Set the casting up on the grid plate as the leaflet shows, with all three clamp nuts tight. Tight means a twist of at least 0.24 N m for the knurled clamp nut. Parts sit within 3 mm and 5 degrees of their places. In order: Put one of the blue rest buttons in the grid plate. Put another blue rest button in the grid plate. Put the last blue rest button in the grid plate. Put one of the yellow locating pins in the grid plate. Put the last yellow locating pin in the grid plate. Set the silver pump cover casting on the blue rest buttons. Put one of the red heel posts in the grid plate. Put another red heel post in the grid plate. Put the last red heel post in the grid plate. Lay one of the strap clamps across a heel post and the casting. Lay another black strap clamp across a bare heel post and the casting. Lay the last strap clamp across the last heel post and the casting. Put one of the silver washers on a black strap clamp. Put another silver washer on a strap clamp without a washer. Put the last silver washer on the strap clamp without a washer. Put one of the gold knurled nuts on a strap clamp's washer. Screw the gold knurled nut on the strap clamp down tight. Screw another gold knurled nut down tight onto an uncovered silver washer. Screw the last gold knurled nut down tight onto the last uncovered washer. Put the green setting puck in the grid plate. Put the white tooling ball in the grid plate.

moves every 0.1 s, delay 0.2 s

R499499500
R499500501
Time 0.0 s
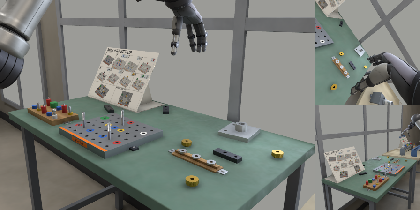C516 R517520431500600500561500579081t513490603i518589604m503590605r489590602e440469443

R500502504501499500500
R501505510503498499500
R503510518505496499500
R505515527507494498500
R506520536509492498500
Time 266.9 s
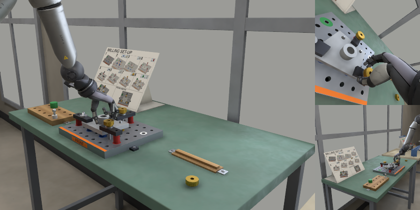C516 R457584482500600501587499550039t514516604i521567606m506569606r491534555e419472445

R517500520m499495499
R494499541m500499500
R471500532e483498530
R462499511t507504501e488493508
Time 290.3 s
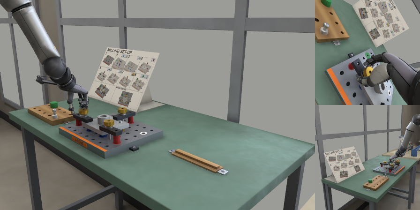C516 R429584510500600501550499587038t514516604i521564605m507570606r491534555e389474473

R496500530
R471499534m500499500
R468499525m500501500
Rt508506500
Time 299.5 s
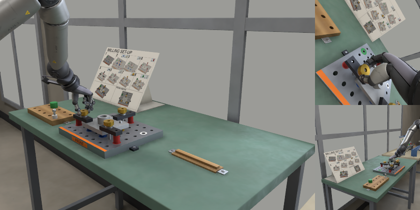C516 R431585511499600500566500575024t510523604i519559605m504559604r491536547e429483446

R500499502500521499500e495501513
R500499501500520500500
R500499501500520500500
R500499501500520500500
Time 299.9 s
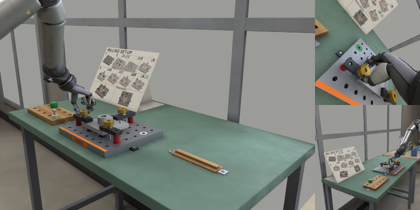C516 R431585511500600500582500558024t509523604i520559605m504560604r491536547e427483451

R500499501500520500500t511534484
R500499501500520500500
R500499501500520500500
R500499501500521499500
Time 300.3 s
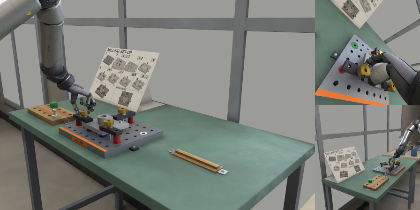C516 R431585511500600500592500540024t509523604i520559605m505560604r491536547e425484455

R500499501500521499500
R500499501500521499500
R500499500500520500500
R500499500500520500500
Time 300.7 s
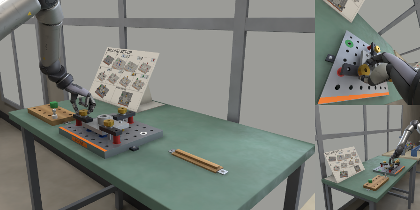C516 R431585511500600500598500520024t508523604i520559605m505560604r491536547e423484459

R501499500500517500500t513534484
R501499500500513500500
R500499500500510500500
R500499500500508500500
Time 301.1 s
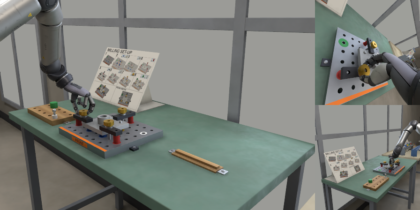C516 R431585511500600500600500502024t507523604i520559605m505560604r491536547e421485462

R500499500500508500500t515534484i497482494
R500499500500508500500
R500499500500508500500
R500499500500508500500
